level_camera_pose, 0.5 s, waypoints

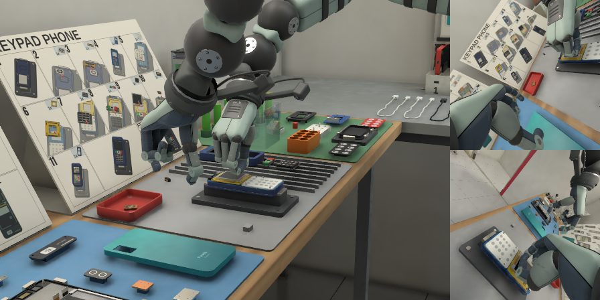R 16 309 937, 0 100 -1, -44 -1 -90, 0, tips 14 35 90, 16 42 91, 5 37 54, -8 35 48. L -73 257 786, -1 100 -2, 69 0 -72, 40, tips 12 -3 98, 13 -76 98, 5 -37 62, -8 -34 55. Base. Camera 354, -1 28 96, 100 2 0
R504577484500600499456499410000t500500500i500500500m500500500r500500500 L482564447499600498569500428040t500500500i500500500m500500500r500500500 B500500500

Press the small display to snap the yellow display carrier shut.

R501578486499600499456499410000t501501499i501499499m500501499r500501499 L482564447498600498569500428040t500500501i499500500
